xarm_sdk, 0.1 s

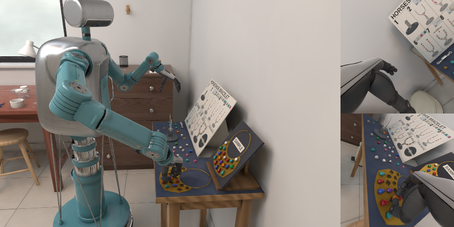R 437 -441 14, 0 0 -100, 72 69 0, 2, tips 18 33 107, 18 57 109, 7 45 63. L 479 279 158, 0 0 -100, -100 0 0, 96, tips 15 12 123, 21 -106 124, 4 -106 125. Base. Camera 360 -1212 581, 8 93 -36, 100 -8 2
right.set_servo_cartesian([437.1, -441.0, 13.9, 179.9, -0.3, 133.6])
right.set_gripper_position(21)
right.move_thumb(17.6, 33.4, 106.8)
right.move_index(18.3, 57.0, 108.6)
right.move_middle(6.5, 44.5, 62.8)
left.set_servo_cartesian([479.4, 278.7, 158.0, -179.9, 0.0, -90.0])
left.set_gripper_position(850)
left.move_thumb(15.1, 12.0, 123.1)
left.move_index(21.2, -105.6, 124.3)
left.move_middle(4.1, -106.2, 125.3)
base.move(0.0, 0.0, 0.0)

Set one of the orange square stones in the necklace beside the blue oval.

right.set_servo_cartesian([436.1, -441.2, 7.9, 180.0, -0.3, 133.5])
right.set_gripper_position(0)
right.move_thumb(18.6, 39.7, 104.2)
right.move_index(19.4, 50.3, 105.1)
right.move_middle(6.5, 44.6, 62.9)
left.set_servo_cartesian([479.4, 278.8, 158.1, -179.9, 0.0, -90.0])
